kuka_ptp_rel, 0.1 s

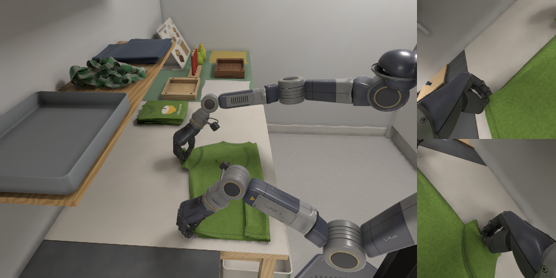R joints 27 76 -82 31 97 -48 -35, 727 -246 826, 2 1 -100, 87 49 3, 0, tips 16 47 122, 23 54 125, 5 53 125, -12 49 121, -27 50 109. L joints -13 43 -3 66 -8 -73 16, 651 73 820, 2 0 -100, -100 0 -2, 0, tips 11 -48 121, 23 -54 124, 4 -60 126, -12 -52 122, -27 -54 109. Torso joints 523. Base. Camera 545 588 1505, 9 -81 -57, -100 -9 -2

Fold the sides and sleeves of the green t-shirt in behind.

R: PTP_REL {A1 1.58, A2 0.24, A3 -0.38, A4 2.92, A5 -1.01, A6 0.58, A7 2.19}
L: PTP_REL {A1 -0.01, A2 -0.19, A3 -0.06, A4 0.84, A5 -0.07, A6 -0.28, A7 -0.08}
